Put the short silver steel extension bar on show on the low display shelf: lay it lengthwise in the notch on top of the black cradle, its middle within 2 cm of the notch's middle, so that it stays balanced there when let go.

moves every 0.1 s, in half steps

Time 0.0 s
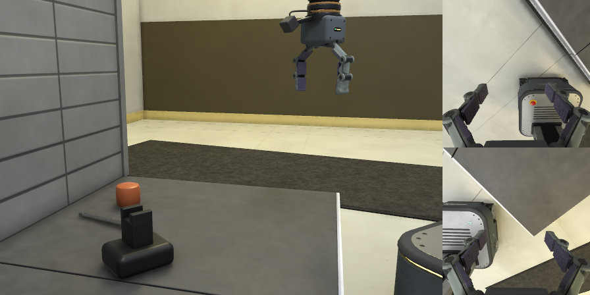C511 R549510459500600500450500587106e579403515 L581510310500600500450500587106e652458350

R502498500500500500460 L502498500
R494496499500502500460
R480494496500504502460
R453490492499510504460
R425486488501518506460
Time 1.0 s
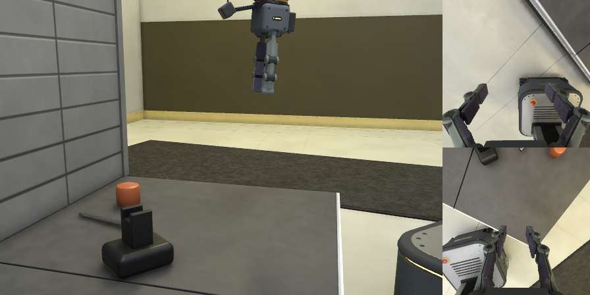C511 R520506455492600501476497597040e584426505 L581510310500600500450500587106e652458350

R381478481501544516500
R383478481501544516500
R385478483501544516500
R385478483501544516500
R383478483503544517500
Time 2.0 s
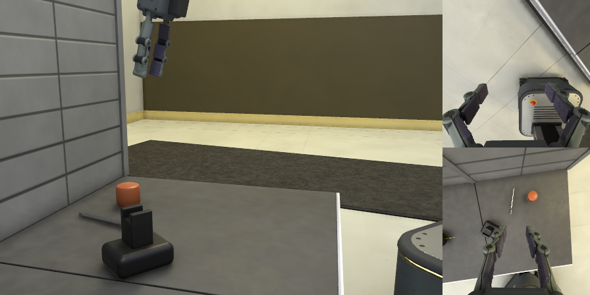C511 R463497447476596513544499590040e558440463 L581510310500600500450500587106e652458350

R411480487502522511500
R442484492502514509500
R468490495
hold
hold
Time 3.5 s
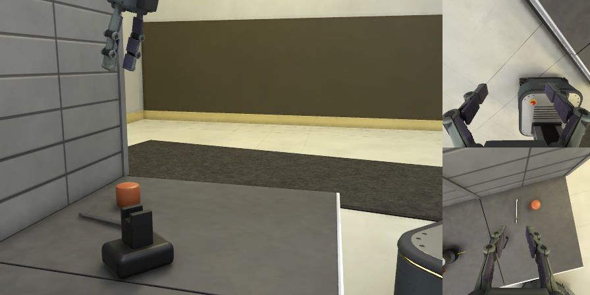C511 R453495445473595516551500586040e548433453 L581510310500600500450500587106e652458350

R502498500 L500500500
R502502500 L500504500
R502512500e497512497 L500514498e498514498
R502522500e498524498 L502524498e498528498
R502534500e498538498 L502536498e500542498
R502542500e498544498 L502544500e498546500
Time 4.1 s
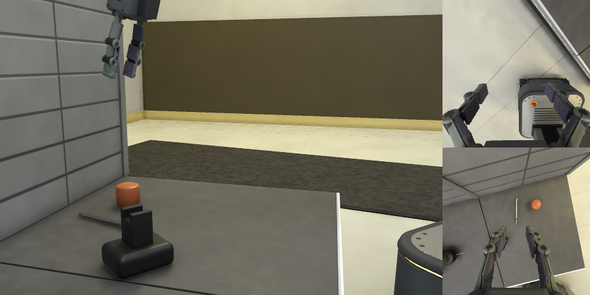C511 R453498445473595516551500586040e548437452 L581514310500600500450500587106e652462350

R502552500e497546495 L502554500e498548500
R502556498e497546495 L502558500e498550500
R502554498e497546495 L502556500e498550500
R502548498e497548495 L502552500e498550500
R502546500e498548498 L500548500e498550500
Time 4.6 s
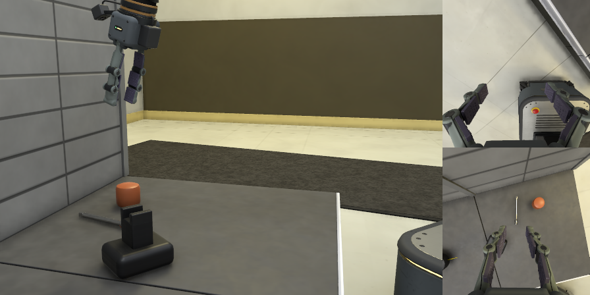C511 R453511445473595516551500586040e548448452 L581527310500600500450500587106e652473350

R502548500e498548498 L500548500e498550500
R502546500e498548498 L500546500e498550500
R502546500e497546497 L502548500e498550500
R502544498e497546497 L502546500e498548498
R502544500e497546497 L502546500e498548498
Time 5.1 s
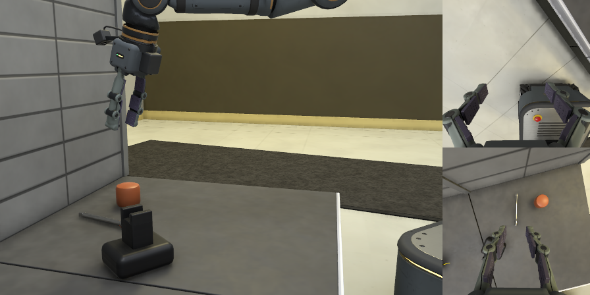C511 R453523445473595516551500586040e548459452 L581538310500600500450500587106e652484350

R502542498e498546498 L500544500e498548498
R502542500e498546498 L500544500e498548498
R502546500e497546497 L500546500e498548498
R500544500e497546497 L502546500e498548498
R500546500e497546497 L502548498e500550498
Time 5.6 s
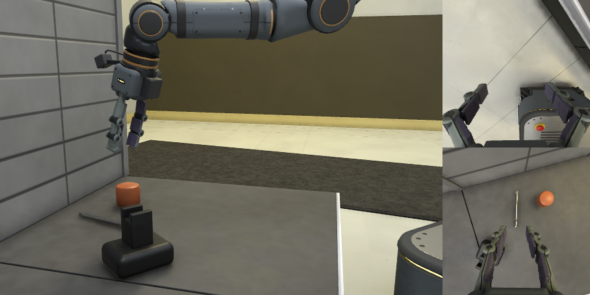C511 R453533445473595516551500586040e548470452 L581549310500600500450500587106e652495350

R502546500e498548498 L502548498e500550498
R502546500e498548498 L500546500e498550498
R502546500e498548498 L500548500e498550500
R502544500e498548498 L500546500e498550500
R502546500e498548498 L502548500e500550500
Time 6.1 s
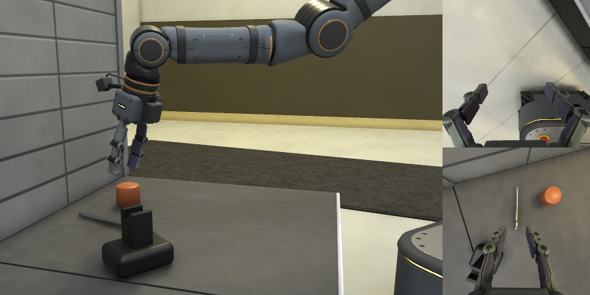C511 R453544445473595516551500586040e548481452 L581560310500600500450500587106e652506350

R502546498e498548498 L502548500e500550500
R502546498e498548498 L502548500e498550500
R502544498e498548498 L500546500e498550500
R502540500e498548500 L500542500e498550500
R500534500e498548502 L500534500e498550498
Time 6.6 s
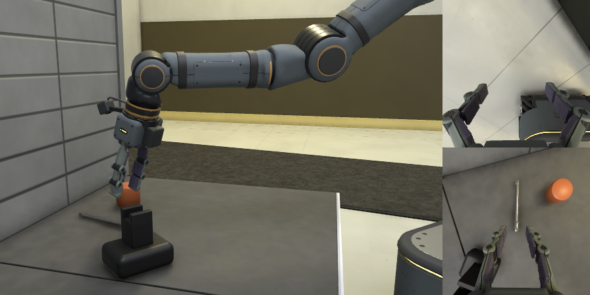C511 R453555445473595516551500586040e548492452 L581571310500600500450500587106e652517350

R500522500e498534502 L500524500e498536498
R500512500e498518500 L500512500e498520498
R502502500
hold
R502498500
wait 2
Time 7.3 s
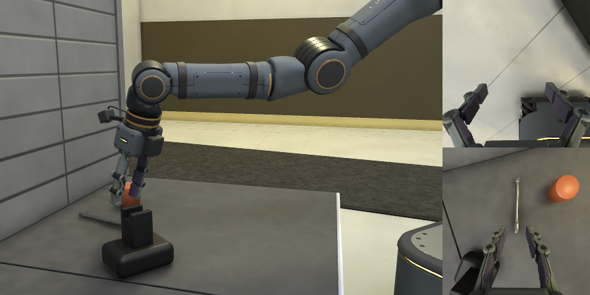C511 R453558445473595516551500586040e548497452 L581574310500600500450500587106e652522350

R502506500
R502518500
R502538498
R500552498
R500556498498500500500
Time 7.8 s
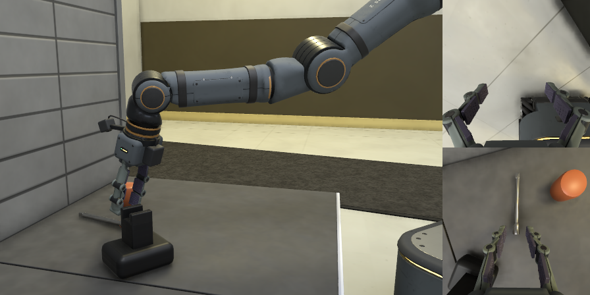C511 R453563445473595516551500586040e547496451 L581574310500600500450500587106e652522350

R500550498
R500534500
R502524498
R502512500
hold
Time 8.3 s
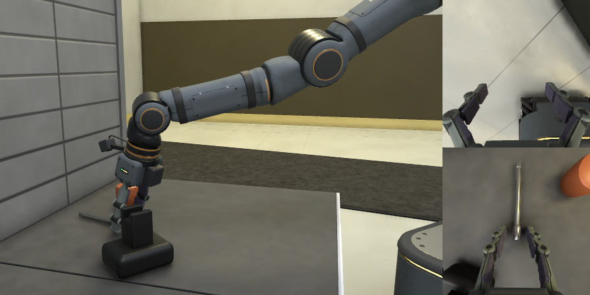C511 R453573445474595515551500586040e545493447 L581574310500600500450500587106e652522350

hold
R502502500500500500460
hold
hold
hold
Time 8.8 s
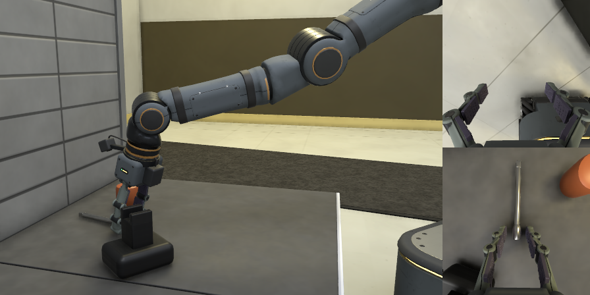C511 R453573445474595516551500586036e544493447 L581574310500600500450500587106e652522350

hold
hold
hold
hold
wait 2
R502488498
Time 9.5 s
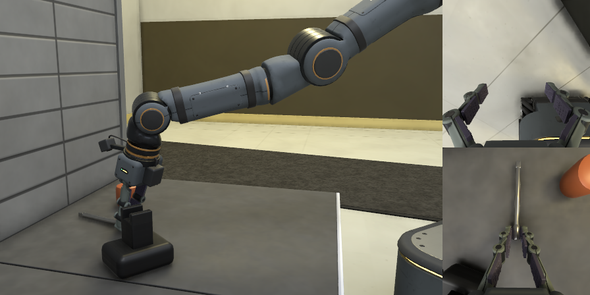C511 R453573445474595516551500586017e545493447 L581574310500600500450500587106e652522350

R502472498
R505450497500494500500
R508436493500486502500
R510436490500474502500
R511444488500466502500
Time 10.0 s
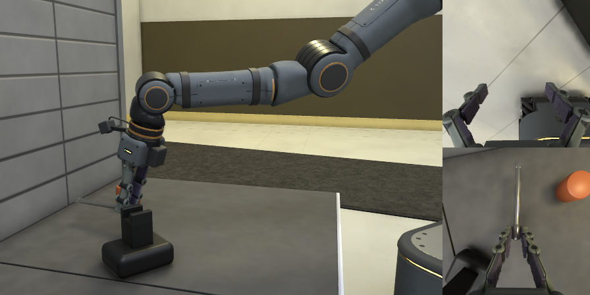C511 R454562444472595512542501591017e549498452 L581574310500600500450500587106e652522350

R513452486502460500500
R514458484502458500500
R514462484500456502500
R514466483500456502500
R516468483500458502500
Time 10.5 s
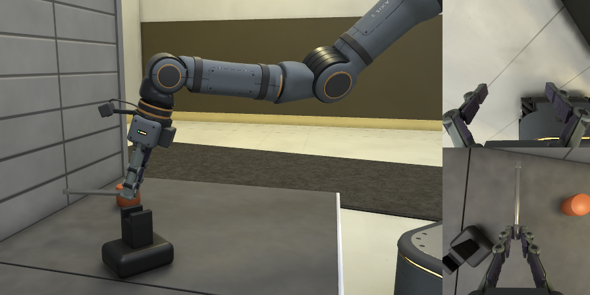C511 R457554440468595503510501599017e553501460 L581574310500600500450500587106e652522350

R516470481500458500500
R516472481500458500500
R519474479500458500500
R521474478500458502500
R522474476500458502500
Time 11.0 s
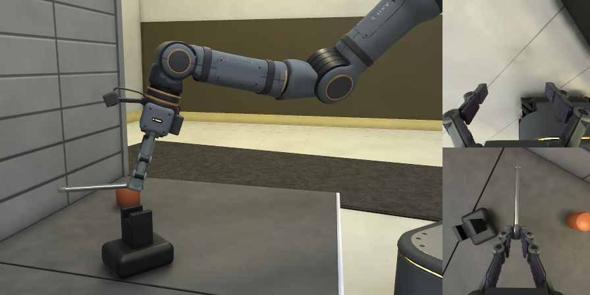C511 R461548435469595492478500597017e556502465 L581574310500600500450500587106e652522350

R522476476500458502500
R522476472500458502500
R526478473500460502500
R527478471500462502500
R524480472500468500500
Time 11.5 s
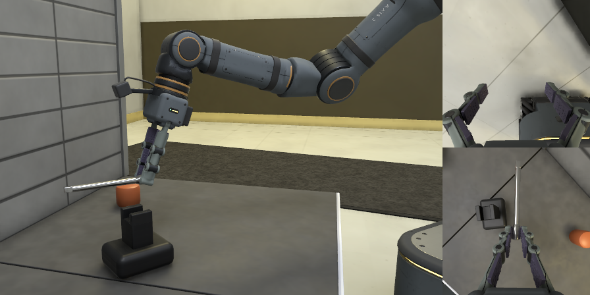C511 R466544429471594483448500586017e558502468 L581574310500600500450500587106e652522350

R522484476500474500500
R516488485
hold
R502494498500498500500
hold
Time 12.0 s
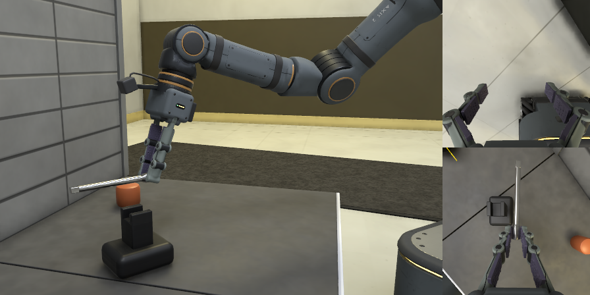C511 R469542427473594480441500581017e558503468 L581574310500600500450500587106e652522350

hold
hold
R508498493
R516498485
R531500472500500502500
R539502461
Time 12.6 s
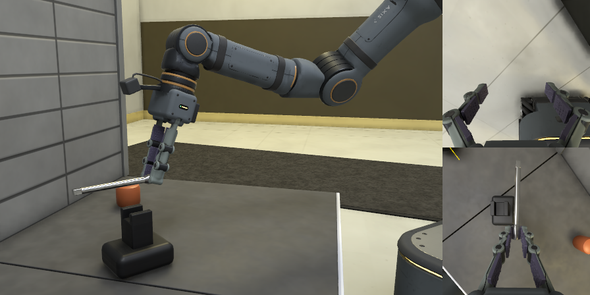C511 R471543424473594480441500581017e559504468 L581574310500600500450500587106e652522350

R542518458
R537534463
R523544476
R512542490
R504534499
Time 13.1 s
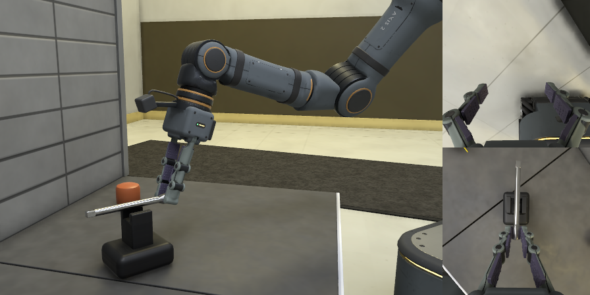C511 R478550417473594480441500581017e565509464 L581574310500600500450500587106e652522350

R502524500
R500512500
hold
hold
hold
R502498500500500500529
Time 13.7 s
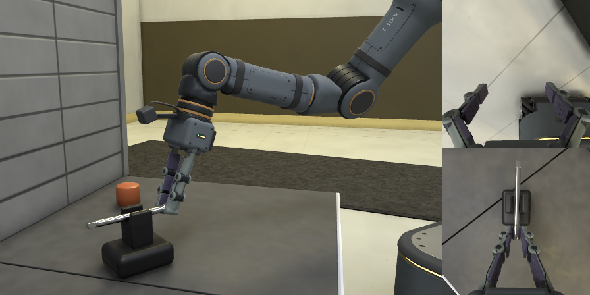C511 R478553418473594480441500580017e566510464 L581574310500600500450500587106e652522350

hold
hold
hold
hold
hold
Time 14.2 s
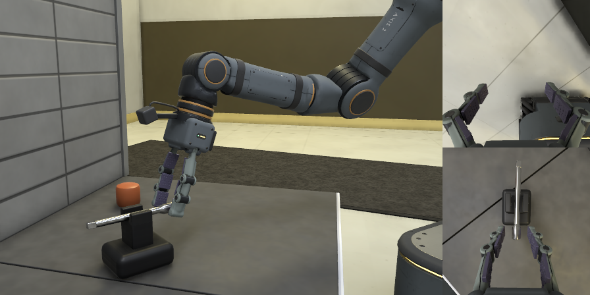C511 R478554418473594480441500580046e566510464 L581574310500600500450500587106e652522350

R500492500
R500482500
R502460500
R504436499
R516418503
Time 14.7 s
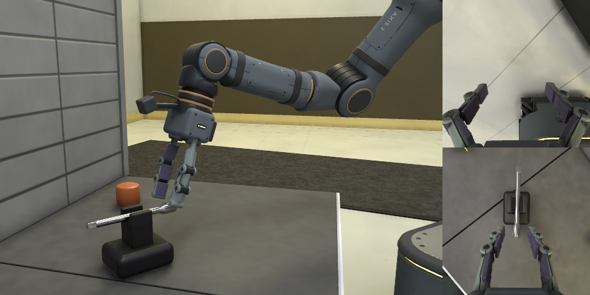C511 R478548418473594480441500581046e565509465 L581574310500600500450500587106e652522350

R531410507
R552414513
R568422517
R570438517
R562454515
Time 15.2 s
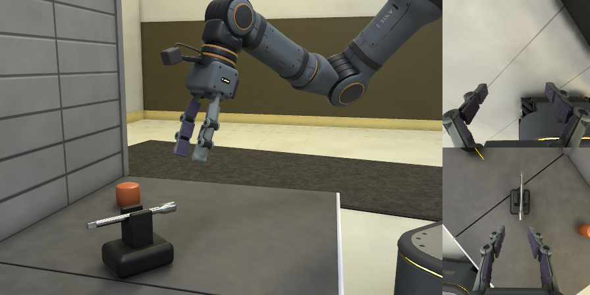C511 R487531420472594480441499581046e565504478 L581574310500600500450500587106e652522350

R545468510
R527482506
hold
hold
R502498500
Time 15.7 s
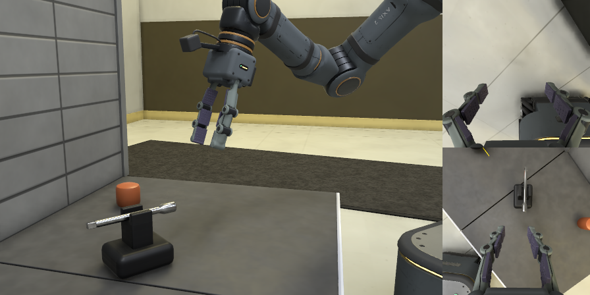C511 R495526421473594480441500581046e566500484 L581574310500600500450500587106e652522350

hold
hold
hold
hold
hold
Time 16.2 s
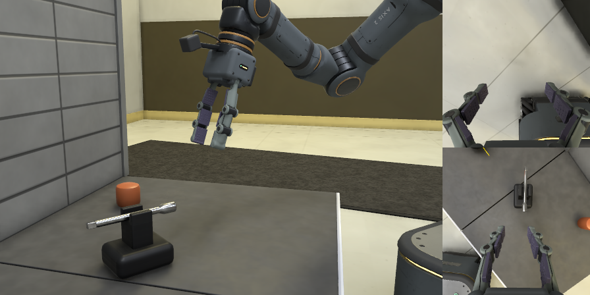C511 R495526421473594480441500581046e566500484 L581574310500600500450500587106e652522350

hold
hold
hold
hold
hold
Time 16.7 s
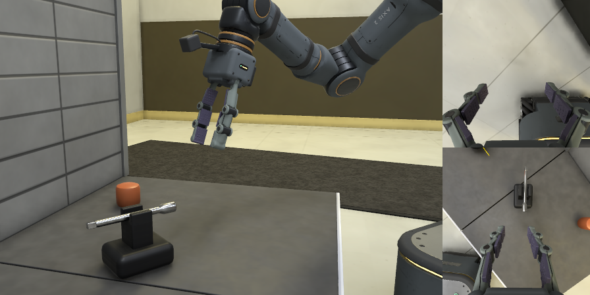C511 R495526421473594480441500581046e566500484 L581574310500600500450500587106e652522350

done
